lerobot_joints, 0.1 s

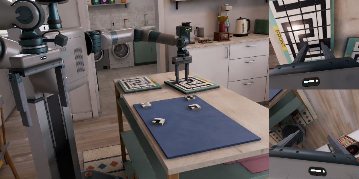R joints -7 114 17 123 -65 85 -143, 398 -450 259, 0 0 -100, 0 -100 0, 128. L joints 85 85 -95 91 -91 81 -37, 456 664 33, -1 0 -100, -68 -73 0, 60. Torso joints 659. Base. Camera 913 -889 509, -45 84 -31, 89 45 -7
{"right_j1.pos": -7.2, "right_j2.pos": 113.9, "right_j3.pos": 16.7, "right_j4.pos": 122.9, "right_j5.pos": -65.2, "right_j6.pos": 84.6, "right_j7.pos": -143.4, "right_grip.pos": 100, "left_j1.pos": 84.9, "left_j2.pos": 85.4, "left_j3.pos": -95.3, "left_j4.pos": 91.2, "left_j5.pos": -90.8, "left_j6.pos": 80.7, "left_j7.pos": -37.1, "left_grip.pos": 47, "t1.pos": 659.2, "forward.pos": 0.0, "left.pos": 0.0, "turn_left.pos": 0.0}

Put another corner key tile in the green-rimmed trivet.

{"right_j1.pos": -7.2, "right_j2.pos": 113.9, "right_j3.pos": 16.7, "right_j4.pos": 122.9, "right_j5.pos": -65.2, "right_j6.pos": 84.7, "right_j7.pos": -143.4, "right_grip.pos": 100, "left_j1.pos": 85.5, "left_j2.pos": 85.6, "left_j3.pos": -94.8, "left_j4.pos": 91.5, "left_j5.pos": -90.8, "left_j6.pos": 81.8, "left_j7.pos": -37.0, "left_grip.pos": 47, "t1.pos": 659.2, "forward.pos": -0.1, "left.pos": 0.1, "turn_left.pos": 0.0}
